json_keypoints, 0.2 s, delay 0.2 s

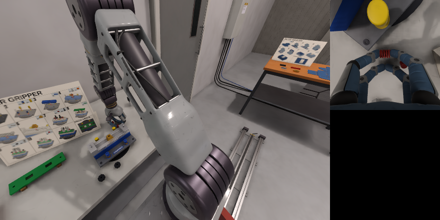R 806 -25 16, 0 -2 -100, 69 72 -1, 19, tips 18 -17 146, 18 18 147, -18 6 143, -18 -6 143. Base. Camera 258 129 564, 51 -54 -66, -73 -69 0
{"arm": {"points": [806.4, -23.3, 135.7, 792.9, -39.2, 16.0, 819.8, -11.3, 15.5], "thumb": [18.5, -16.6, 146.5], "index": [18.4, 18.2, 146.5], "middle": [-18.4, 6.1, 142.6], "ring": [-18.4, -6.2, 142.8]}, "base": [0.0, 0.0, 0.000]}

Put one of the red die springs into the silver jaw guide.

{"arm": {"points": [806.8, -23.7, 147.7, 798.5, -34.1, 27.8, 814.9, -17.1, 27.5], "thumb": [18.5, -4.3, 141.7], "index": [18.4, -0.2, 139.4], "middle": [-18.4, -0.8, 139.6], "ring": [-18.4, 0.8, 139.5]}, "base": [0.0, 0.2, 0.000]}
